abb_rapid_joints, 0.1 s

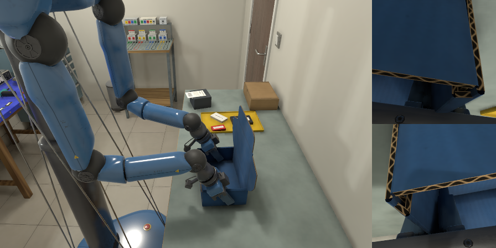R joints -13 -4 94 -4 -58 8, 521 -125 35, 54 6 -84, -11 99 1, 16. L joints -22 -5 94 -16 -62 33, 493 111 25, 52 6 -85, -12 99 0, 14. Torso joints 817. Base. Camera 440 -715 745, -9 83 -55, 100 8 -3
T_ROB_R: MoveAbsJ [-13.1,-3.5,94.0,-3.9,-58.1,8.0], vmax, fine, tool0;
T_ROB_R: g_MoveTo 16.2;
T_ROB_L: MoveAbsJ [-21.7,-5.1,94.2,-16.5,-61.7,33.2], vmax, fine, tool0;
T_ROB_L: g_MoveTo 13.8;
Set_torso [816.5];
Set_base [0.0,0.0,0.0];

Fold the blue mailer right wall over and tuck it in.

T_ROB_R: MoveAbsJ [-12.8,-3.2,93.6,-4.1,-58.2,7.8], vmax, fine, tool0;
T_ROB_R: g_MoveTo 11.9;
T_ROB_L: MoveAbsJ [-21.9,-5.0,91.6,-18.5,-58.6,35.0], vmax, fine, tool0;
T_ROB_L: g_MoveTo 11.7;
Set_torso [815.7];
Set_base [0.0,0.1,0.0];
